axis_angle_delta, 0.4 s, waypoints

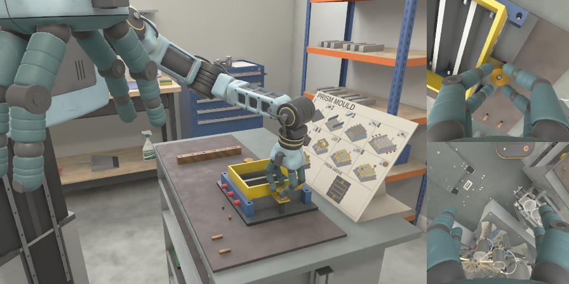R 426 -199 454, 0 0 -100, 0 100 0, 112, tips 19 -66 131, 19 66 131, -19 66 131, -19 -66 131. L 428 391 103, -14 13 -98, 93 -32 -17, 12, tips 19 14 131, 19 -14 131, -19 -14 131, -19 15 131. Base. Camera 631 -369 539, -44 82 -37, 89 46 -3

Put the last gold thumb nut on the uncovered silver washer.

right position: 0.0 0.0 0.0
left position: 0.0 0.0 0.0; rotation: 0.14 -0.13 0.98 64.8; gripper: 1.2; thumb: -0.1 0.0 -0.1; index: 0.0 0.0 0.0; middle: 0.0 0.0 0.0; ring: 0.0 0.0 0.0
base: 0.0 0.0 0.0
